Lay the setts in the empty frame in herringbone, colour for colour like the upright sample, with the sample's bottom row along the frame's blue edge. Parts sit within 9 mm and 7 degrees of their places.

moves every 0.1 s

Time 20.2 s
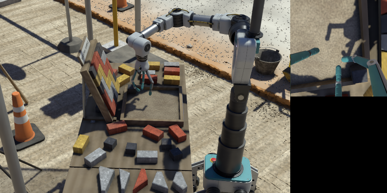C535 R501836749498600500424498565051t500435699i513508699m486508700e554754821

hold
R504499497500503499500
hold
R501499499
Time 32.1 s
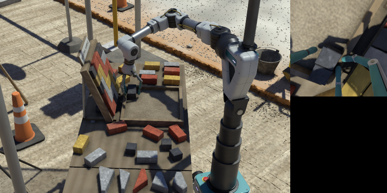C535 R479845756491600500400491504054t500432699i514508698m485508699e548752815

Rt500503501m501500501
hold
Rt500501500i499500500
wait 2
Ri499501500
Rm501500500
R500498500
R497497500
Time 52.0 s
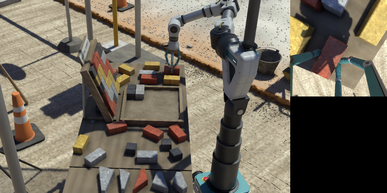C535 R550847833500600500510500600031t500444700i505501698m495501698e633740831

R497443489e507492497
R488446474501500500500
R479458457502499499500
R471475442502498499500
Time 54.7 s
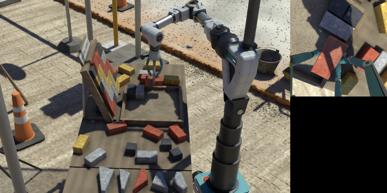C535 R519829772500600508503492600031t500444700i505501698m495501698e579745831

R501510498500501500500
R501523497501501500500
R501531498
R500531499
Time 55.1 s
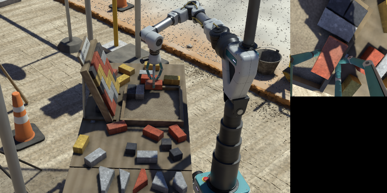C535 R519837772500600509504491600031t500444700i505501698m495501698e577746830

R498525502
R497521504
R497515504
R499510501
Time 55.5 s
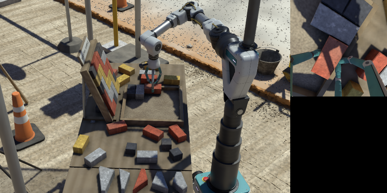C535 R518844774500600509504491599031t500444700i505501698m495501698e576747830

hold
hold
R501498499
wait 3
Rt500489500i509505500m491505500
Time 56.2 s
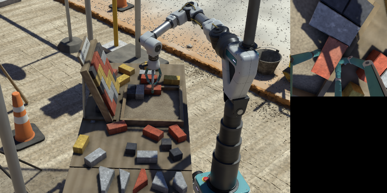C535 R518846773500600509504491600031t500444700i505501698m495501698e575748829

Rt500482499i508504499m492504499
Rt500479498i507504498m493504498
R502500499t500493499i506504500m494504500
Rt500506500i502503502m497503502
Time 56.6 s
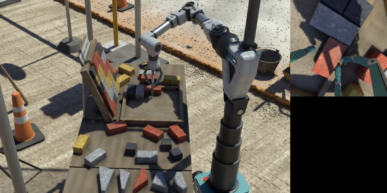C535 R518845773500600509504491600055t500424698i512505696m488505696e575748829

Rt500510501i500502503m499502503
Rt500507501m502500502
hold
Ri499500501m502500501
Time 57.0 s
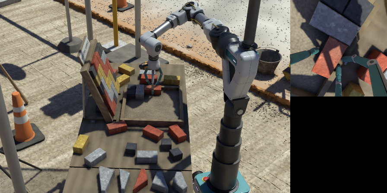C535 R518845773500600509504491600051t500435700i514508699m487507699e575748829

hold
Rm502500502
Ri499500500
hold
Rm501501499
R500500502m500501498
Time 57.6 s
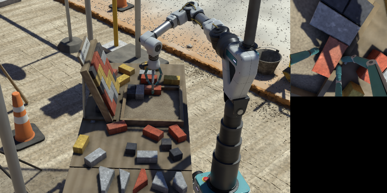C535 R518845773500600509504491600050t500435700i513508700m487507701e575748829

R501498506m499501497
R501496508i501500500m498501498
R502495508m499500500
R501488505m500499502
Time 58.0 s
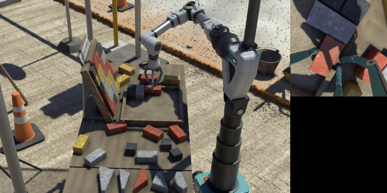C535 R518845776500600509504491600052t500433700i513507700m486508698e577747830

R500475504500502500500t500503500
R491469507500509501500t500506500
R477472515499521502500t500508500
R464483522499532502500t500503500
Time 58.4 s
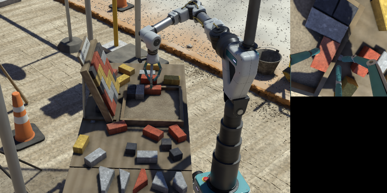C535 R515837778500600508512492599048t500439700i514507700m487507700e579746831

R455492527498539503500t500498500
R452497529498542503500t500496500
R451499530498543504500
R452499530499543503500
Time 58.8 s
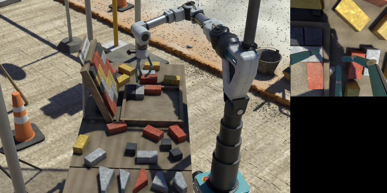C535 R502836786501600506549494587050t500436700i514507700m487507700e574747829

R452500529499542503500t500499500
R452500529499542503500
R452500529499542503500
R452500530499543503500e470506486
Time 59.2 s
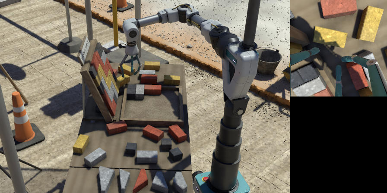C535 R486836796501600504584497554051t500435700i514507700m487507700e566750826

R452499530498543502500e468505483
R452498529499542502500
R453498528499541502500
R458499526499538502500
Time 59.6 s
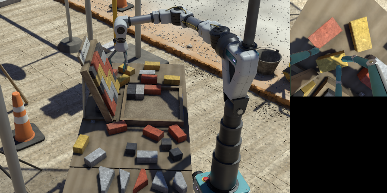C535 R468836807501600501600499503051t500435700i514507700m487507700e555751820

R464499522499533501500
R475498516499524501500
R486498509500514501500
hold
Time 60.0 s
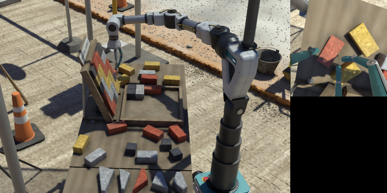C535 R457837813501600499596499472051t500435700i514507700m487507700e547753814

hold
hold
hold
hold
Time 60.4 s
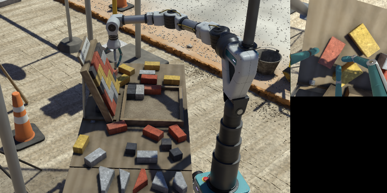C535 R457836813500600500596500470051t500435700i514507700m487507700e547753813

R502510497
R502521496
R502530496
R501531497
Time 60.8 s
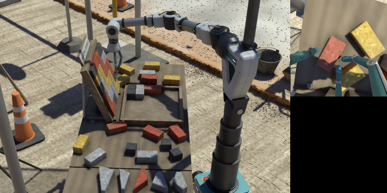C535 R457842812500600500596500471051t500435700i514507700m487507700e546755813

R502527498
R502521499
R502513499
hold
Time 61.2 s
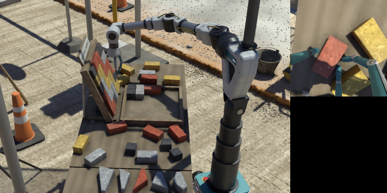C535 R457850812500600500596500471051t500435700i514507700m487507700e545758812

hold
hold
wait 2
Rt500513500i489494498m513493496
Rt500521500i487493497
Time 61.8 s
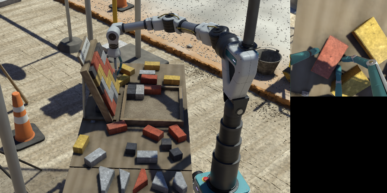C535 R457851812500600500596500471044t500439700i511506699m490506699e545758812

Rt500520500i489494497
Rt500521499i493496497m507495498
Rt500521498i488491494m510491496
Ri486487492m511487495
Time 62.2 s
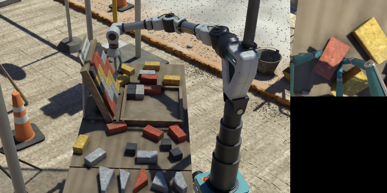C535 R457851812500600500596500471032t500448700i505506699m496506698e545758812

Ri487485492m511484493
Ri488483492m511482492
Ri489482492m510480492
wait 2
R501487499
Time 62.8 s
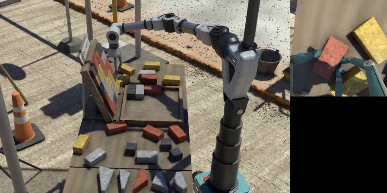C535 R457851812500600500596500471031t500446700i505503698m496503697e545758812

R501475499
R503456498501499500500
R509444495501495500500
R525443488502484500500
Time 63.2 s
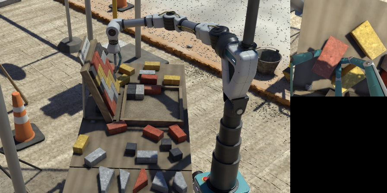C535 R457841812500600500596500472031t500445700i505502698m496502697e547755813

R541454479503473500500
R552470470505463499500
R555483462505459498500
R552490455505457497500
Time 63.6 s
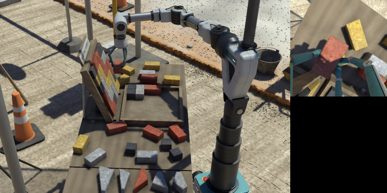C535 R471830805500600505600500506031t500445700i505502698m496502697e558750822

R548493450505457497500
R542494445504457496500
R537494441504458495500
R530494438504458494500
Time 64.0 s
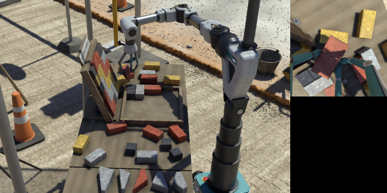C535 R485828788500599511585494552031t500445700i505502698m496502697e563749824

R524495435505458494500e477501488
R518495434505458494500
R514495432504458493500
R510496433504459493500
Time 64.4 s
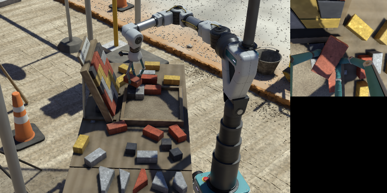C535 R492828768500599517551485585031t500444700i505502698m496502697e554750819

R506497435504460492500
R503498442504465493500
R501498452503472494500
R501498469501482496500
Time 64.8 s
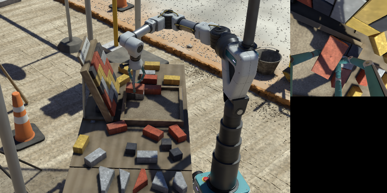C535 R493827749501598522511478597031t500444700i505501698m496501697e540752808

hold
hold
hold
R501497499
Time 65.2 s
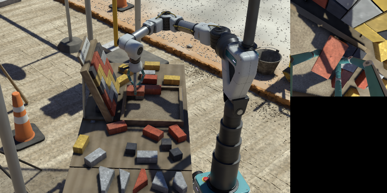C535 R493828745501597522503478597031t500444700i505501698m496501697e537752805

hold
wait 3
R501497498
hold
hold
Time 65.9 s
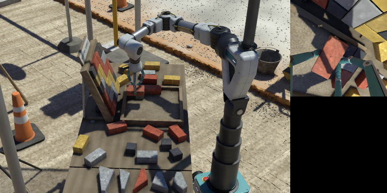C535 R493828745501598522503478597031t500444700i505501698m496501697e537752805

hold
hold
R502510499
R502523499500499500500e500505499
R501532500e500507499
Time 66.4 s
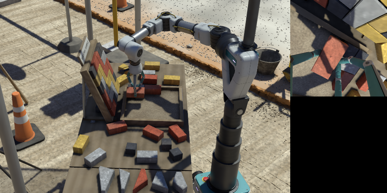C535 R493831745501598522503478597031t500444700i505501698m496501697e537753805

R499531500
R498525500
R498520499
R499515500500500501500
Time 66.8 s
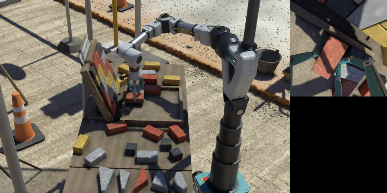C535 R492841745501597523502477597031t500444700i505501698m496501697e536755804

R499510499
hold
hold
hold
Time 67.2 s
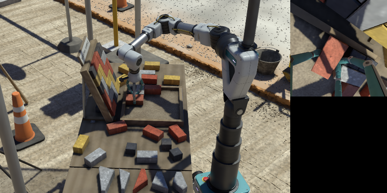C535 R491844745500597523503477597031t500444700i505501698m496501697e536756803

hold
Rt500484500i509505500m491505500
Rt500480498i507504498m493504498
Rt500479498
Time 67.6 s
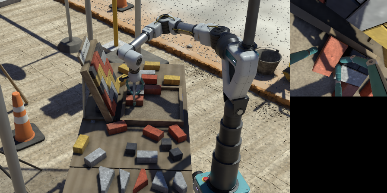C535 R491843745500597523503477597051t500427699i511505696m490505696e536756803

Rt500497499i508505499m492505499
R501501499t500508501i503503502m496503502
Rt500511501i500501503m499501503
hold
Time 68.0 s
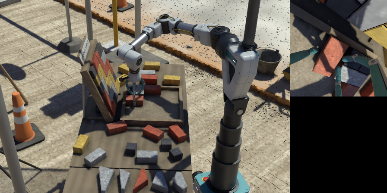C535 R491844745500597522503478597053t500433699i515508698m485507698e536756803

Rm503499502
R502499500t500501500m505500502
Rm505501502
Rm504502502
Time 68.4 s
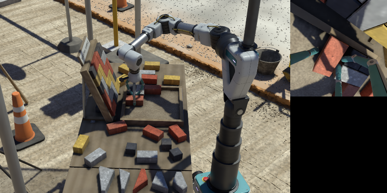C535 R491844745500597522503478597048t500435699i514507699m490505701e536756803

Rm500504501
Rm496506499
Rm494507498
R501496500m494506498
R501491500m493505498
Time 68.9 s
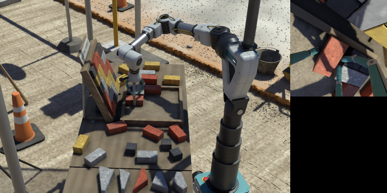C535 R491844745500597522503478597051t500435699i514507699m487508698e536756803

R501489505m493504500
R502491514m496501502
R502494518i500500501m502497503
R502495516m505496502
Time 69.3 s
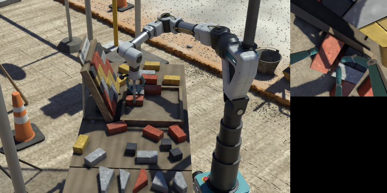C535 R491841747500597522502478597057t500433699i514507699m481512699e539755806

R502489512t500505501i500501501m505497500
R503478510t500509501
R507474519499501500500t500512502
R514478535497501500500t500512501
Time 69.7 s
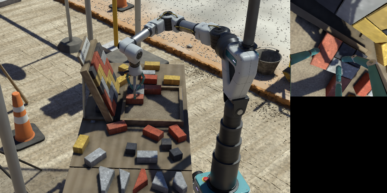C535 R492836752500598522503478597049t500439700i514508700m486508699e542753809

R520488551495502500500t500501500
R523495561493503501500t500494499
R524500564493503501500t500492499
R524501564493503501500
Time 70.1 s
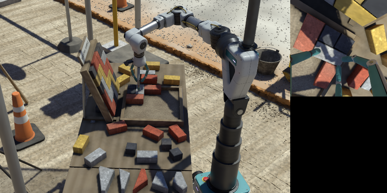C535 R498834770500599515505485599050t500438700i514508700m486508699e559750822

R524502563493502500500
R524502564493502500500t500499500
R524502564493503500500
R524502564493503501500e557490515
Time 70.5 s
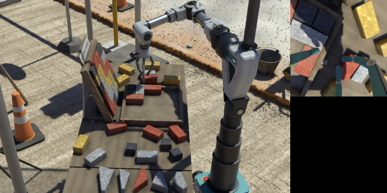C535 R506835791500600507508493599051t500435700i514508700m486508699e580746831

R522502559494503501500
R519501552495502501500
R515501538496501500500
R509500521498501500500
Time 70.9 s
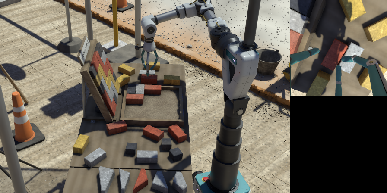C535 R512836808500600501511499599051t500435700i514508700m486508699e595743834

hold
R502499501
hold
hold
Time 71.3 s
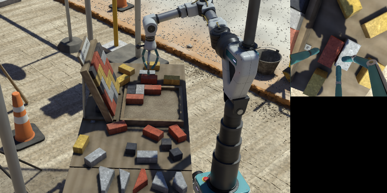C535 R513836810500600500511500599051t500435700i514508700m486508699e597743834

R501506495500499500500
R501514491
R501520490
R500521493500499500500
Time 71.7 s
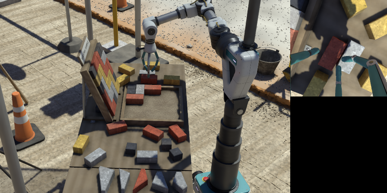C535 R513841808500600500510500599051t500435700i514508700m486508699e595743834

R500518496
R501514497
R501508495
R501503492
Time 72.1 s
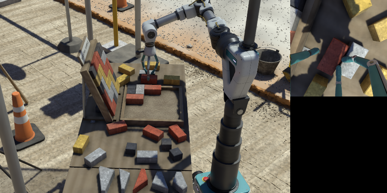C535 R512845808500600500510500600051t500435700i513509699m486509699e593743834

R501503489i501498501
R501503488i502495501m500497500
R501504492i502492501m500493500
R501506497i503489501m500490500
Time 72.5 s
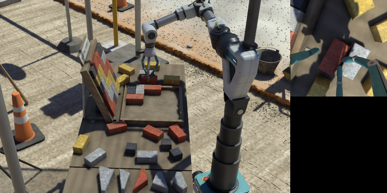C535 R512845806500600501510499599052t500435700i513510699m487510699e592743834

R501509499i503487501m500488500
R501511498i503486501m500487500
R501512496m500488500
Ri504491501m499491500
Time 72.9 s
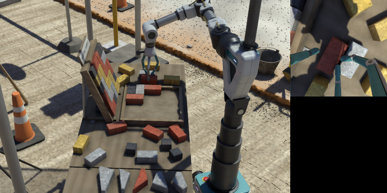C535 R512845807499600501510499599049t500435700i513504699m487505699e592743834

Ri504495502m499494501
Ri504498502m498497501
hold
Ri496510499m500509500
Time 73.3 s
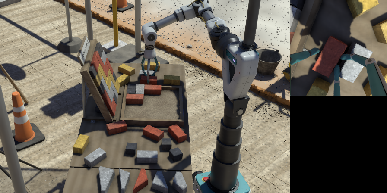C535 R512849806500600500510500600051t500435700i516503701m485503700e591744833

Ri494513497m502514499
Ri495513497m502509499
R502498501i497511498m501502499
Ri501505501m499495500
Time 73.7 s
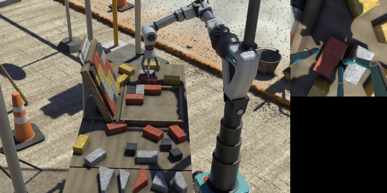C535 R512848805500600500510500600054t500435700i510514697m488513699e591744833

Ri504499503m499495500
Ri505490503m500496500
Ri504486503
Ri501493501
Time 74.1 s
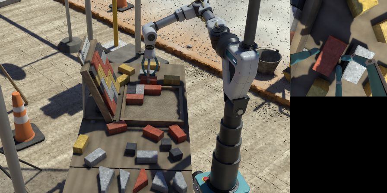C535 R512848806500600500510500600051t500435700i516503701m487508699e591744833

Ri499501499m500500501
R501500499i498505499
R501502500500499500500i499504499
R501505500
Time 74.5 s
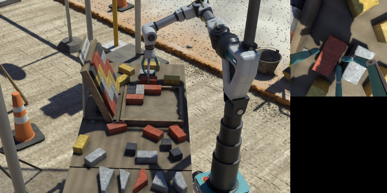C535 R512849806500600500509500600051t500435700i513507700m487508700e591744833

R501505500
R501504500
hold
hold
Ri500501500
